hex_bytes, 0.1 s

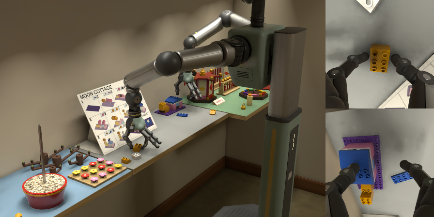R 128 730 2426, -8 99 6, 80 10 -59, 70, tips 0 -45 145, 23 102 129, 0 43 146, -23 102 129. L -117 802 1833, 6 100 -2, -98 6 20, 37, tips 0 29 145, 23 -103 129, 0 -26 146, -23 -103 129. Base. Camera 1603, 0 32 95, 100 0 0

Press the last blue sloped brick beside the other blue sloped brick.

7FC80983880080080070B800800800800800800800800800800800800800800800800800800B4A800800800800800800800800800800800800800800800
